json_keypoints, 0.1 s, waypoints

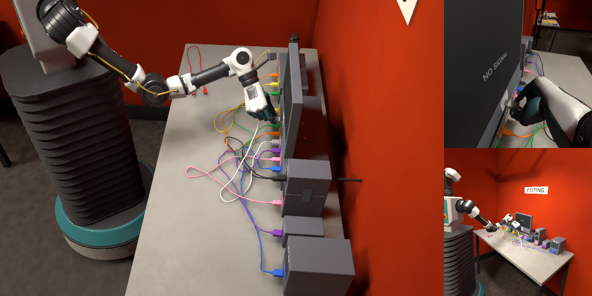R 539 -555 143, 46 -31 -83, -56 -83 0, 6, tips 17 32 125, 15 61 125, 7 45 62, -11 43 56, -22 42 50. Base. Camera -105 -1358 1089, 33 59 -73, 87 -49 0
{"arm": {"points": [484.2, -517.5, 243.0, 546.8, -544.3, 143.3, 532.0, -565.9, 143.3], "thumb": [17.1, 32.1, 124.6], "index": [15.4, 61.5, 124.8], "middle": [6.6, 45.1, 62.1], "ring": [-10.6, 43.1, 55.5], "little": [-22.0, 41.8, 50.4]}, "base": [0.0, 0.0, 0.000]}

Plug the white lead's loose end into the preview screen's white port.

{"arm": {"points": [485.9, -518.0, 242.4, 546.7, -547.4, 142.7, 535.5, -563.9, 142.7], "thumb": [17.2, 40.9, 122.3], "index": [17.0, 51.6, 121.7], "middle": [6.6, 45.2, 62.1], "ring": [-10.0, 41.7, 56.9], "little": [-21.5, 41.9, 50.4]}, "base": [-0.2, 0.4, 0.000]}
